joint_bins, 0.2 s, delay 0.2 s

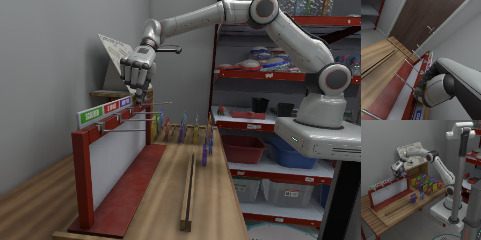R joints 2 43 63 18 86 -131, 755 125 257, 14 6 -99, 2 100 6, 2, tips 21 50 177, 23 83 179, 10 63 89, -14 60 80, -31 59 73. Torso joints 588. Base. Camera 540 823 356, 9 -97 -24, -99 -10 4

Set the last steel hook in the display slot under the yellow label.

128 128 128 128 128 128 31 128 121 128 127 133 127 127 128 136 128 126 132 128 126 134 128 128 128 128
